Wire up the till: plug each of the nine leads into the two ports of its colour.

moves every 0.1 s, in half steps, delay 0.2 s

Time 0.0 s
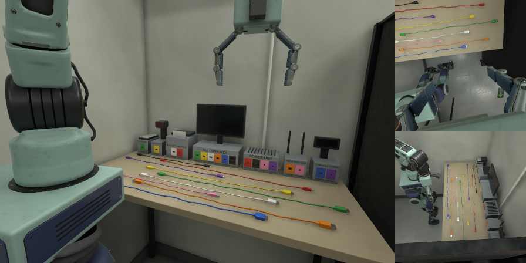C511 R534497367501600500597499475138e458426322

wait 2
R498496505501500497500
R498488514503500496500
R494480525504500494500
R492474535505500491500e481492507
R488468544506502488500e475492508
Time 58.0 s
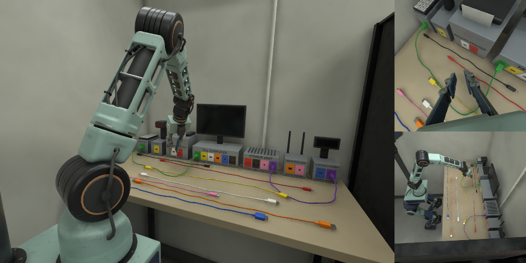C511 R473569483477587544588500547025e480468374

R449510482498450501500
R448516481498450501500
R447520481501452502500
R450522484501460502500
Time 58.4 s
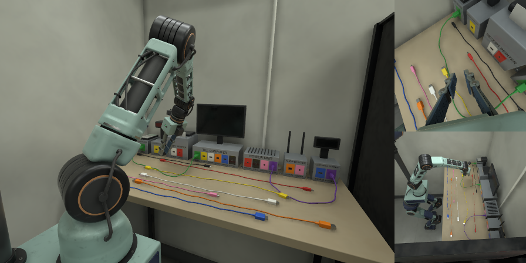C511 R462571479462587532564500577025e487472377

R457520485500470500500
R468518489500480500500
R478514491498488501500
R489506496498494501500
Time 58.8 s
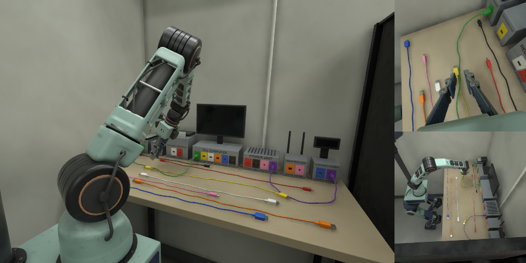C511 R452575476454587521540500591025e490477382

R497502499500498500500
hold
hold
hold
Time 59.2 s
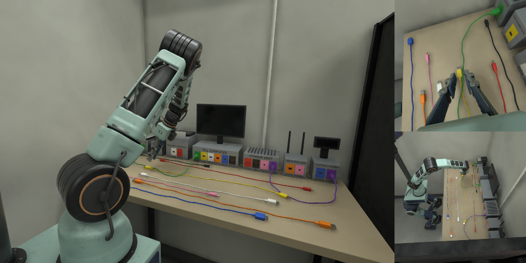C511 R450577475453587518537500593025e491478384

hold
R495506498497504495503
R488514499495508489500
R480522501493510481500
R480528501491512478500
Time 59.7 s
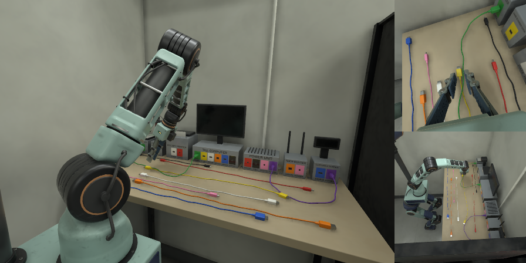C511 R449578475456588518539500592027e490477384

R485530501493508486500
R492528502497504495500
R498520501
R496512500
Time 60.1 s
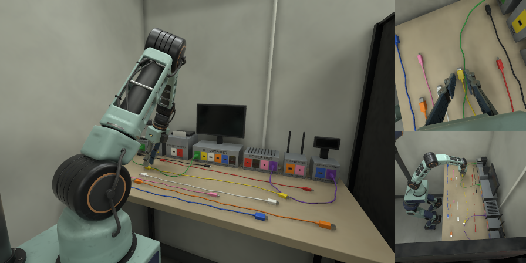C511 R445583475467593516544500590028e481476388

hold
hold
hold
R500500500500500500472
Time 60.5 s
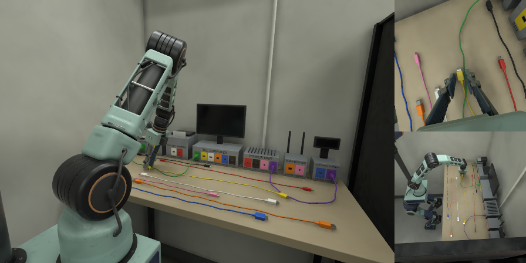C511 R445586475468593516545500589028e481477389

hold
hold
hold
hold
hold
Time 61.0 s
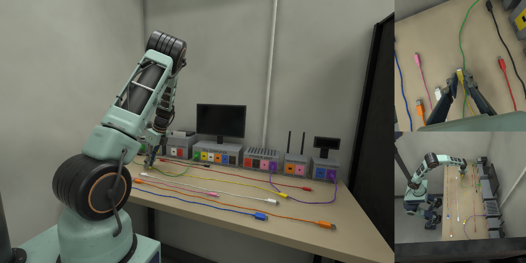C511 R445586475468593516545500589017e481477389

hold
hold
R500488500
R500472500500502500500
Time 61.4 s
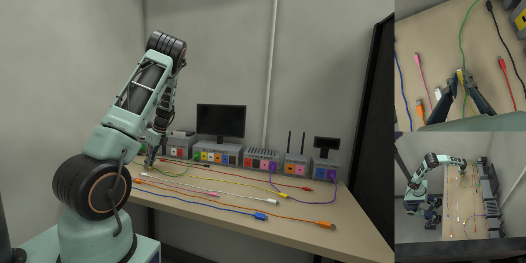C511 R445586475468593516545500589017e481477389

R500454504500512500500
R497444512500524500500
R496450524500536500500
R495462536500546500500
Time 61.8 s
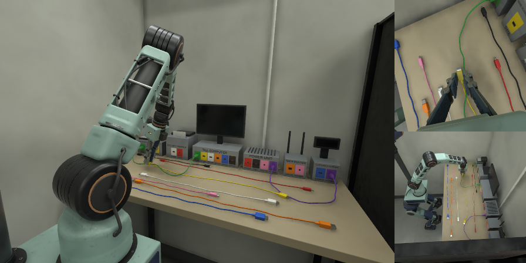C511 R445579476469593518550500586017e479474386

R493474541500550500500
R492484544502550499500
R491490542502550499500
R491492540502550499500
